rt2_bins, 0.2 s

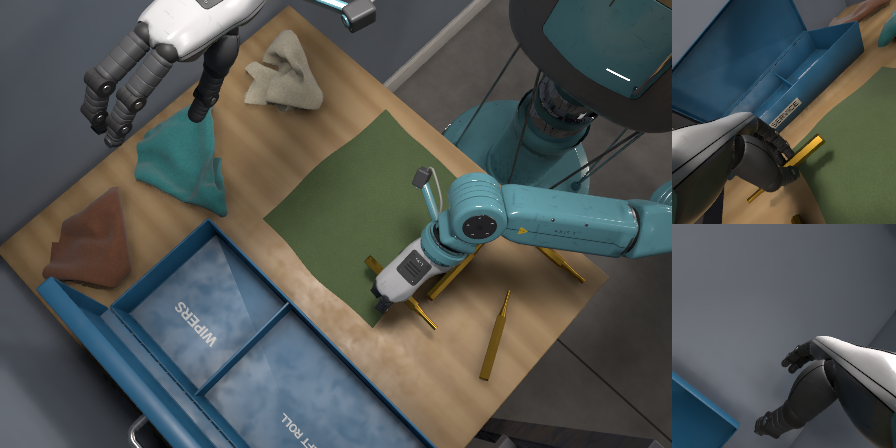R 761 -201 1338, 67 0 -74, 74 -1 67, 80, tips 15 -1 124, 21 94 125, 4 95 125. L 637 19 916, -2 0 -100, -100 3 2, 11, tips 15 -33 124, 22 -59 125, 4 -59 125. Base. Camera 821 64 1773, -21 -20 -96, -70 72 1

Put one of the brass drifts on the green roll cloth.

0 128 128 128 128 128 128 41 128 128 128 128 128 128 128 128 128 113 106 129 128 128 128 255 128 128 128 128 128 128 128 128 128 128 128 128
